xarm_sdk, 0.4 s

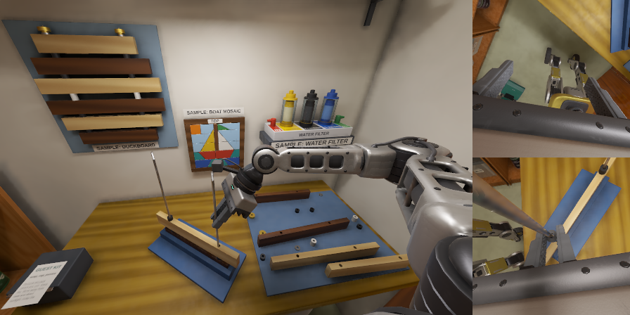R 400 -164 227, 17 58 -80, 96 -28 0, 16. L 330 219 446, 0 0 -100, 0 -100 0, 110. Base. Head -32 29. Camera 117 -48 579, 74 -47 -48, -53 -85 0
right.set_servo_cartesian([399.8, -163.9, 226.7, -179.8, -37.0, 73.3])
right.set_gripper_position(127)
left.set_servo_cartesian([329.8, 219.5, 445.5, 180.0, 0.0, 0.1])
left.set_gripper_position(850)
base.move(0.0, 0.0, 0.0)
head.move(-32.1, 28.7)

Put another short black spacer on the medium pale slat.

right.set_servo_cartesian([399.2, -164.5, 144.9, -179.9, -36.9, 73.3])
right.set_gripper_position(0)
left.set_servo_cartesian([329.9, 219.4, 445.8, 180.0, 0.0, 0.1])
base.move(0.0, -0.1, 0.0)
